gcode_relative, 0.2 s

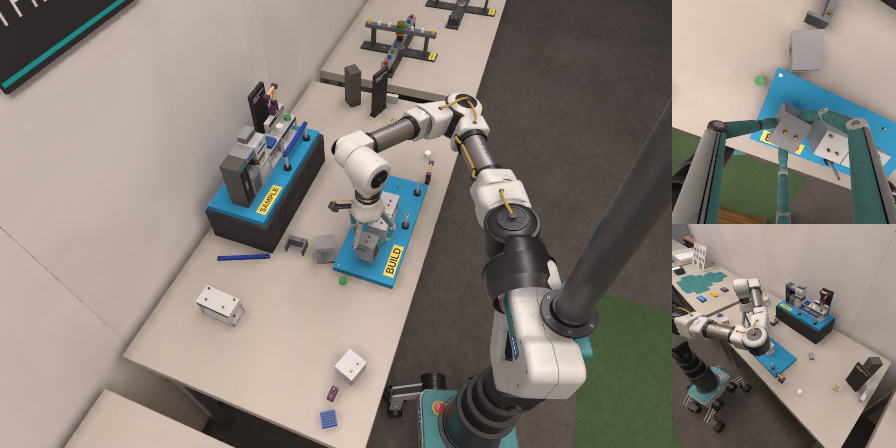R 349 -330 111, -1 -2 -100, -40 -91 2, 44, tips 0 -17 197, 31 16 199, -30 16 199. Base. Camera 359 336 1084, 6 -60 -80, -100 -6 -3

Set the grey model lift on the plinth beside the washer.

G91 G1 X-8.3 Y-14.1 Z-8.6 A0.0 B-0.1 C1.6 S29.7
